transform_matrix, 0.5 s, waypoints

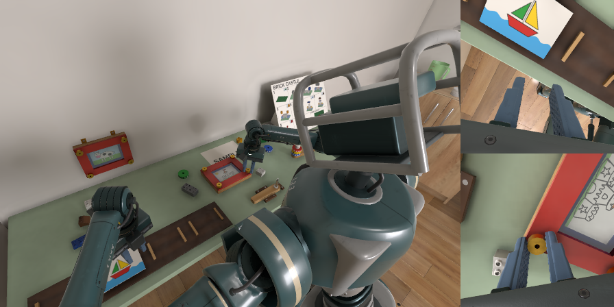R 453 -116 42, 1 1 -100, 77 63 2, 21. L 298 404 132, -1 0 -100, 31 -95 -1, 31. Base. Camera -73 397 726, 61 -47 -64, -58 -81 5
right matrix: -0.633 0.774 0.013 0.453 0.774 0.633 0.009 -0.116 -0.002 0.016 -1.000 0.042; gripper: 0.021
left matrix: 0.951 0.308 -0.014 0.298 0.308 -0.951 0.002 0.404 -0.013 -0.007 -1.000 0.132; gripper: 0.031
base: 0.000 0.000 0.000

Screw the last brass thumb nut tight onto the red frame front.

right matrix: -0.036 0.999 0.009 0.452 0.999 0.035 0.012 -0.115 0.012 0.010 -1.000 0.040; gripper: 0.036
